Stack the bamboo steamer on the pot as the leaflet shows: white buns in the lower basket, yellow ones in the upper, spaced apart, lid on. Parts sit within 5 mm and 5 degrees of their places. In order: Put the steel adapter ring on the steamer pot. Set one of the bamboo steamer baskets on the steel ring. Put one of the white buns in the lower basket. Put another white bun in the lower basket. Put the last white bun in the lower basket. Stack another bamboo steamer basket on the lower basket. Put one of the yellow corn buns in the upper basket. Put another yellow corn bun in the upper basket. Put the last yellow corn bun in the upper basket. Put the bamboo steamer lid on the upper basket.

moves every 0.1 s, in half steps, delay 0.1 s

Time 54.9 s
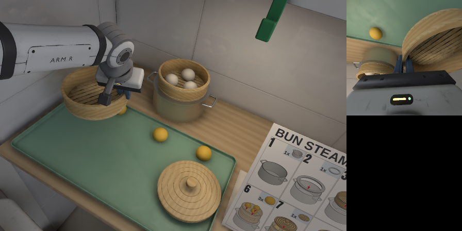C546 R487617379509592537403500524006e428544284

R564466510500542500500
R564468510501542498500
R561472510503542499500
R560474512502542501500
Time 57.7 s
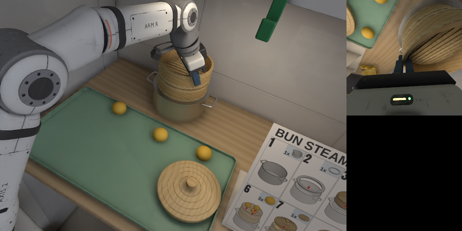C546 R535616396537592512470499595006e454556317

hold
hold
R500498500
hold
hold
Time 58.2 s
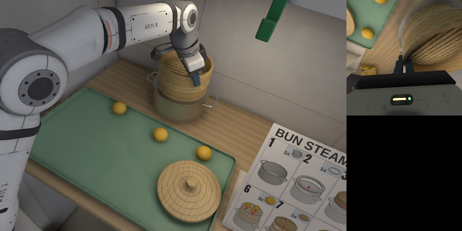C546 R535616396537592512470500595006e454557317

hold
R500500500500500500516
hold
hold
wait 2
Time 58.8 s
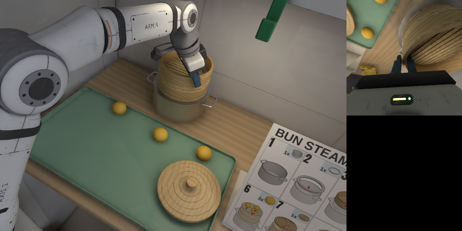C546 R535616396537592512470500595022e455557317

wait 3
R498480499
R498462499
R495450494
R490454483
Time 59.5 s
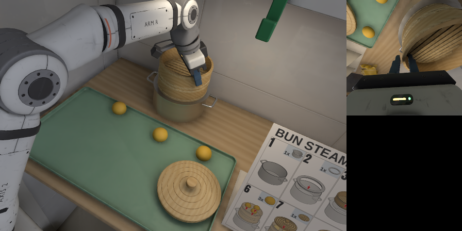C546 R535611396537592512470500595022e454556316

R473462458500496500500
R454474432499492502540
R437492416497486505540
R429508413495484507540
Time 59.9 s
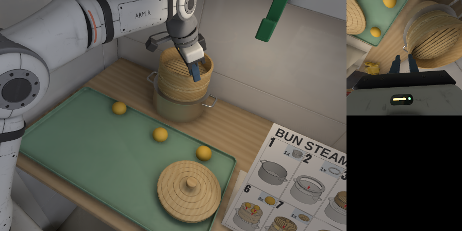C546 R528604386536592513466500594022e446550305

R428524414495480507540
R428536417497478508536
R431554427494478508500
R439572441494478508500
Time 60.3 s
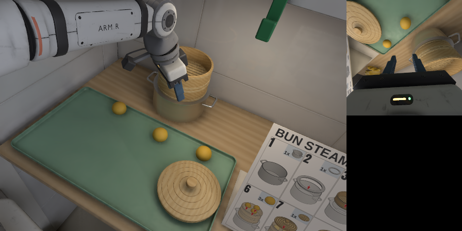C546 R514610369530594516453500588054e433544289

R452590467494478508500
R470602491494478508500
R489606519494480508500
R505598535495482507500
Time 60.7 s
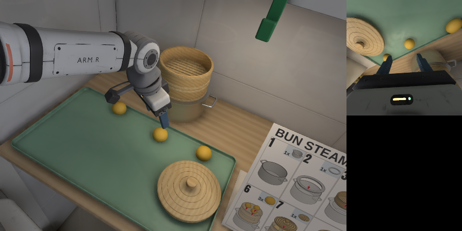C546 R505628363522596516440501580067e434544290

R513576538497488505500
R514552533499492504500
R508526520502496501500
hold
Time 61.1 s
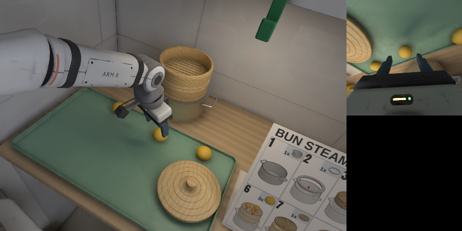C546 R508643370518597516434500575067e441547298

hold
hold
hold
R503514502
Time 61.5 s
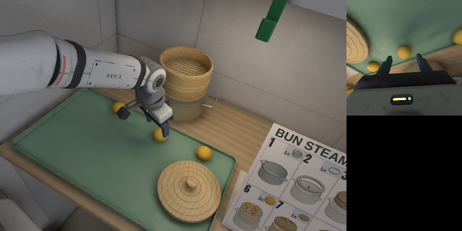C546 R508643371518597516434500575067e441547298

R507530507
R512548511
R512554511
R510550507
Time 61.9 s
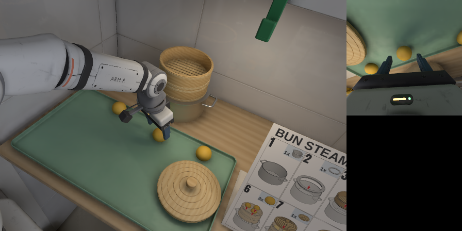C546 R509650372518597516434500575067e445549302

R507538505
R503518502
hold
hold
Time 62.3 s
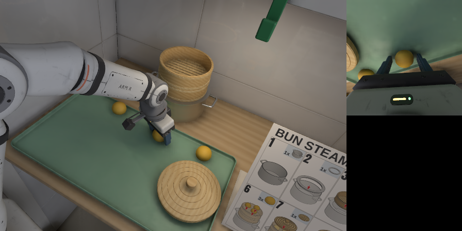C546 R510656373518597516434500575067e447550305

hold
R500500500
R500500500499500502480
hold
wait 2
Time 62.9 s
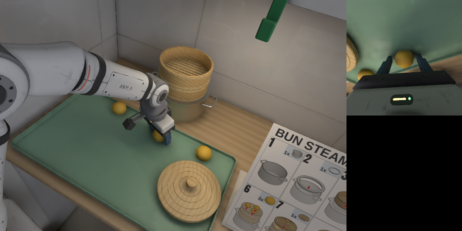C546 R511656373517597516434500575061e447550305

hold
hold
hold
hold
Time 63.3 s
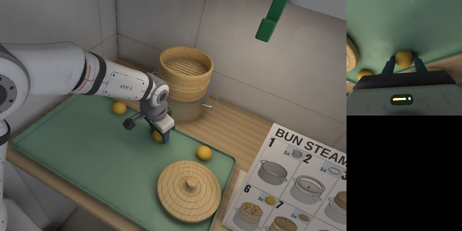C546 R511656373517597516434500575048e447550305

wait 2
R498482499
R498462496
R494434491501502498500
R491416489501506498500
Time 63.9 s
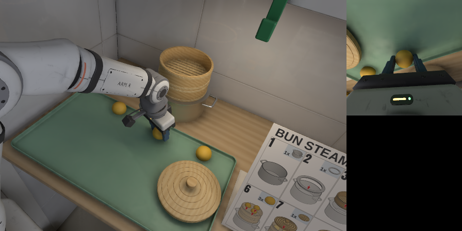C546 R510650372518597516434500575048e445549302

R487398491500514500500
R487390498499518502500
R488386511500522500500
R487388523500524500500
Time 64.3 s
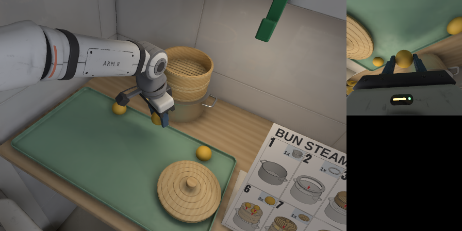C546 R507625372520597514445500584048e438546295

R492398540500526500500
R497408561499526502500
R507426582500526500500
R515444595500526500500
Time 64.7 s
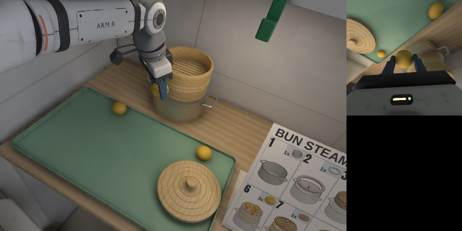C546 R507608385522597509461500592048e440547302

R524466603500526500500
R530482608500524500500
R535496604500520500500
R536502592502516501500
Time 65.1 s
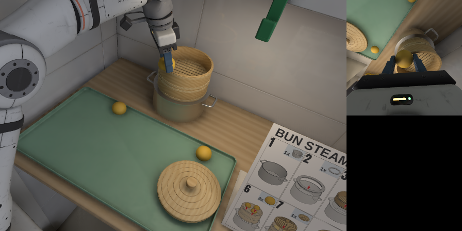C546 R512604404523597505475500597048e450557322

R532506570502512501500
R522508549501508498500
R511506527
hold
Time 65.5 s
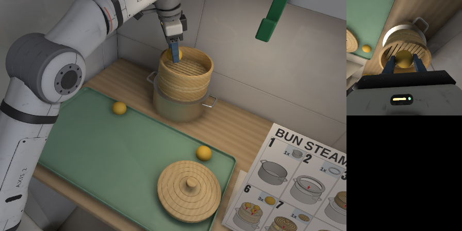C546 R516605415523597504481500598048e456567334

hold
hold
hold
R500518500
R500536500
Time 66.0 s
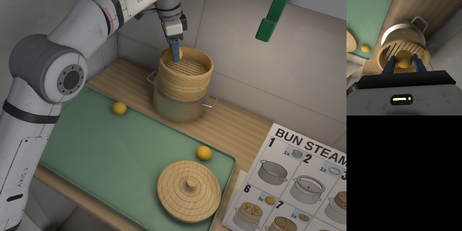C546 R516606415523597505481500598048e456567334

R500554500
R500556500
R500548500
R500534500
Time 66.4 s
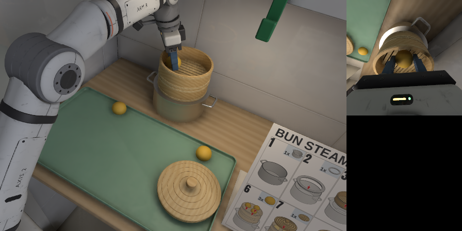C546 R516616415523597504481500598048e455566333

R498518499
hold
hold
hold
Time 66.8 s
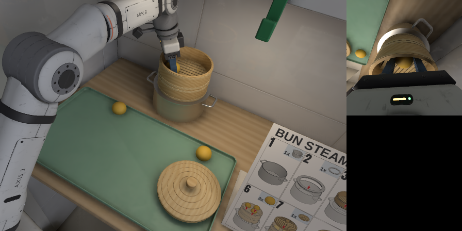C546 R516619415523597505481500598048e455565332

R500502500500500500509
hold
hold
hold
hold
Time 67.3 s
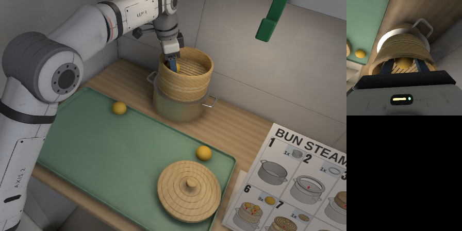C546 R516619415523597505481500598057e455565332

hold
R500476500
R501454498
R504438498
R511440495
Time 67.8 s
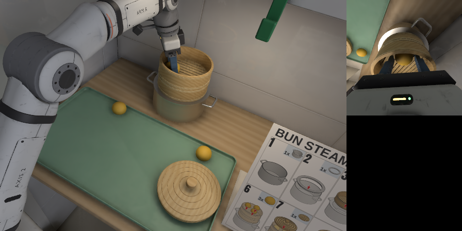C546 R517612415523597505481500598057e455566333

R536452483500498500500
R563466465501496498500
R587476448502492494500
R593480435501488491511
